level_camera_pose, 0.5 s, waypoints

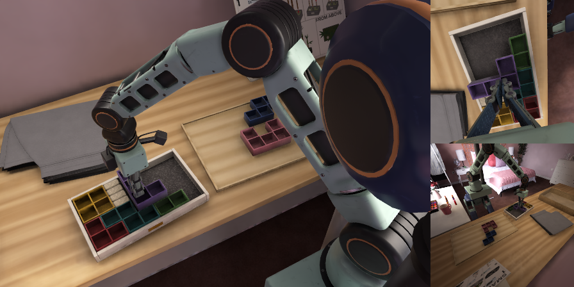R -209 811 555, -1 100 1, 55 2 -84, 2. Camera 876, -1 76 65, 100 2 0
R448703389499600501555502416002

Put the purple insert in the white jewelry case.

R447708388499600501555502416000
